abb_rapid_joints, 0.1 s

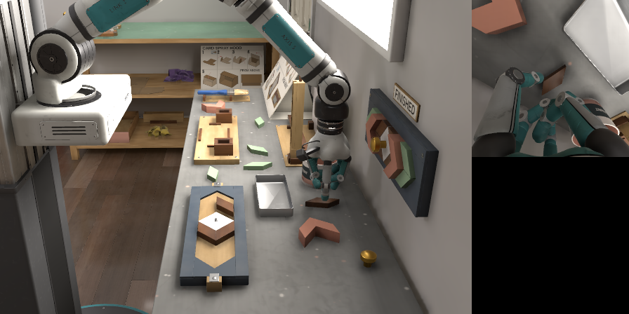R joints 6 50 86 0 44 -85, 663 -64 47, 0 0 -100, 19 98 0, 49, tips 0 -32 147, -21 8 87, 19 26 147, -19 26 147, 15 5 111. Torso joints 717. Base. Camera 437 -1163 622, 1 91 -41, 100 -1 0
MoveAbsJ [6.2,49.9,85.9,0.2,44.2,-85.2], vmax, fine, tool0;
g_MoveTo 48.8;
Set_thumb [0.0,-32.3,146.7];
Set_index [-21.4,7.5,86.8];
Set_middle [19.0,26.2,146.8];
Set_ring [-19.0,26.4,146.9];
Set_little [14.5,5.5,111.2];
Set_torso [717.3];
Set_base [0.0,0.0,0.0];

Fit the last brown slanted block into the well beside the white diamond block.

MoveAbsJ [6.1,51.5,85.3,0.2,43.2,-85.1], vmax, fine, tool0;
g_MoveTo 49.0;
Set_thumb [0.0,-32.4,146.7];
Set_index [-20.2,6.9,93.3];
Set_middle [19.0,26.3,146.8];
Set_ring [-18.8,26.8,146.9];
Set_little [18.6,5.6,105.0];
